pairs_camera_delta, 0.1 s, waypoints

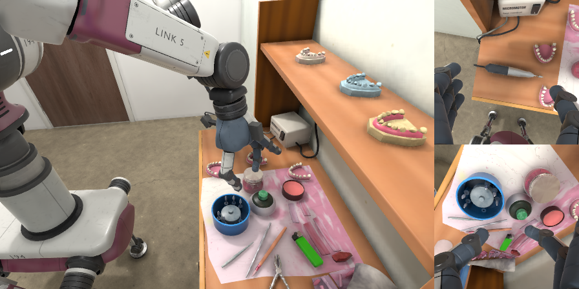R 63 64 502, 24 83 50, 64 -53 56, 48, tips 0 -33 145, 23 95 136, 0 32 147, -23 95 136. L 11 -135 692, 41 66 63, 17 63 -76, 117, tips 0 68 145, 23 -66 147, 0 -66 147, -23 -66 147. Camera 485, -6 -79 -61

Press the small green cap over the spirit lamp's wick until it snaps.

R: position x=-25 y=-6 z=-10 rotation rx=-0.1 ry=-0.3 rz=+0.4 grip=-1 thumb thumb_x=+0 thumb_y=+1 thumb_z=+0 index index_x=+0 index_y=+7 index_z=-6 middle middle_x=+0 middle_y=+0 middle_z=+0 ring ring_x=+0 ring_y=+7 ring_z=-6 | L: position x=+56 y=+35 z=+15 rotation rx=+2.0 ry=+3.3 rz=-12.9 grip=+1 thumb thumb_x=+0 thumb_y=+1 thumb_z=+0 index index_x=+0 index_y=+0 index_z=+0 middle middle_x=+0 middle_y=+0 middle_z=+0 ring ring_x=+0 ring_y=+0 ring_z=+0
